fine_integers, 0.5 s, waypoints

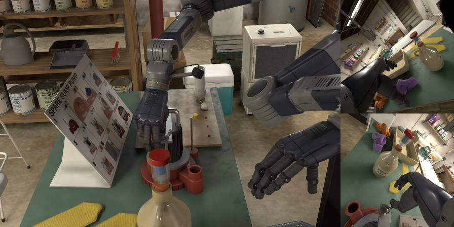R 565 79 202, 0 0 -100, 50 87 0, 36, tips 16 23 124, 24 73 125, 6 73 126, -10 40 66, -22 39 59. L 389 429 311, 26 8 -96, -96 1 -26, 96, tips 15 12 123, 21 -106 124, 4 -106 125, -13 -107 122, -28 -104 102. Base. Camera 670 916 789, -14 -85 -51, -98 19 -5
56457,7893,20240,-8156,-30333,-20,3555,1556,2273,12395,2380,7330,12539,623,7326,12557,-959,3985,6563,-2157,3899,5932,38883,42906,31077,-20379,20445,-1889,9600,1509,1199,12309,2107,-10567,12423,400,-10620,12530,-1251,-10690,12154,-2811,-10438,10221,0,0,0

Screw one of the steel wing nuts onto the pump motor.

56526,6946,26423,-8078,-30382,7,4072,1128,1753,12450,2378,7434,12537,621,7480,12555,-964,4013,6557,-2099,3889,5914,38950,42780,31109,-20370,20439,-1870,9600,1509,1199,12309,2107,-10566,12424,400,-10619,12530,-1251,-10691,12154,-2811,-10438,10222,7,0,0
